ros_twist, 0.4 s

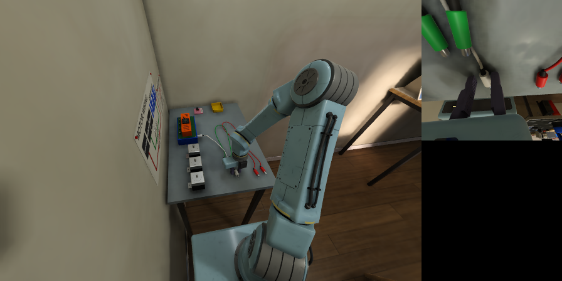R 412 -33 17, -14 -1 -99, 12 -99 -1, 26. Base. Camera 19 170 658, 68 -12 -72, -18 -98 0

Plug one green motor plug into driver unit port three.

twist: {linear: {x: 0.000, y: 0.004, z: -0.002}, angular: {x: 0.00, y: 0.00, z: 0.00}}
gripper: {position: 0.000}
cmd_vel: {linear: {x: 0.000, y: 0.000}, angular: {z: 0.000}}
